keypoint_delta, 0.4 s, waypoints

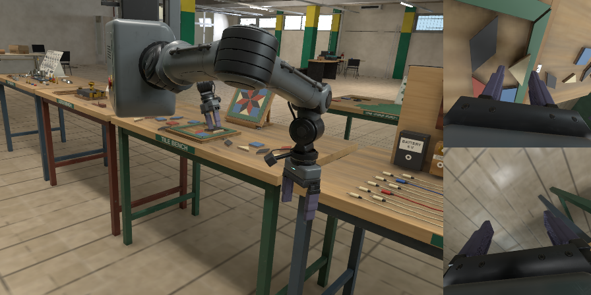R 217 405 810, 0 100 0, -36 0 93, 94. L -17 408 1660, 28 92 -27, 66 -39 -64, 45. Base. Camera 460, 1 30 95, 100 -5 0

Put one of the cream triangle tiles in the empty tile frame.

R500500500 L506519498499496494501499494 B500500500
